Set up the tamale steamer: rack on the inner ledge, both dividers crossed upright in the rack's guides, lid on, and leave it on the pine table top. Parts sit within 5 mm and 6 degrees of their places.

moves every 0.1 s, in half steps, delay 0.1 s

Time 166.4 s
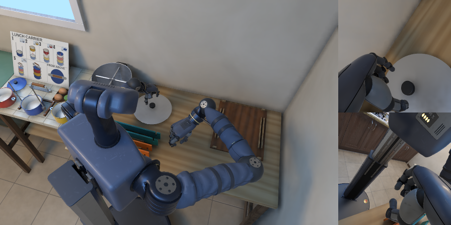C552 R516750403477596487417474450011t517529607i517565608m506543574r490540566l479539559e577708354 L483799511500600500429500430048t516497625i515411625m506457574r490460566l479461560e401760446

L498550499t500497500
L498546499t500497500i500505500
L500542500t500497500i500505500
L500536500t500497500i500505500
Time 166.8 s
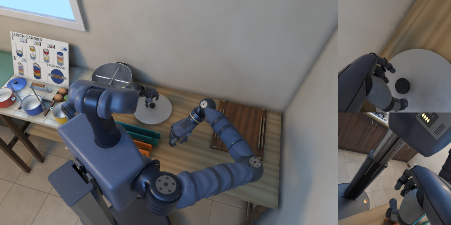C552 R516750403477596487417474450011t517529607i517565608m506543574r490540566l479539559e577708354 L483810510500600500429500430041t516493625i515417626m506457574r490460566l479461560e403762444

L500520500t500497500i500505500
Lt499497500i499505500
L501500498t500497500i500505500
Lt500497500i500505500
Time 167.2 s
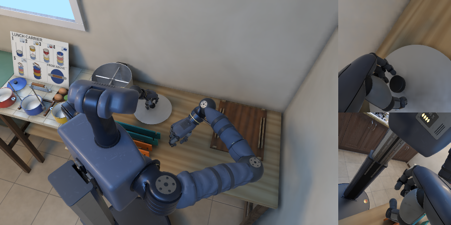C552 R516750403477596487417474450011t517529607i517565608m506543574r490540566l479539559e577708354 L483813511500600500429500430034t515489625i515424626m506457574r490460566l479461560e403762444

L500500500t500496500i500505500
Lt500496500i500505500
L500500500t500495500i500506500
Lt500495500i500501500
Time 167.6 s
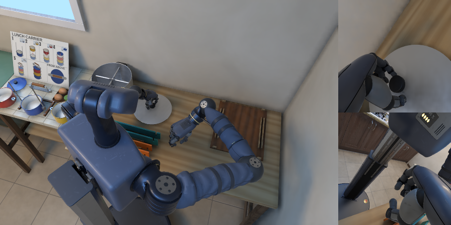C552 R516750403477596487417474450011t517529607i517565608m506543574r490540566l479539559e577708354 L483813511500600500429500430027t515485625i515429626m506457574r490460566l479461560e403762443

L498502499t500495500
Lt500495500
Lt500494500
L500500500t500494500
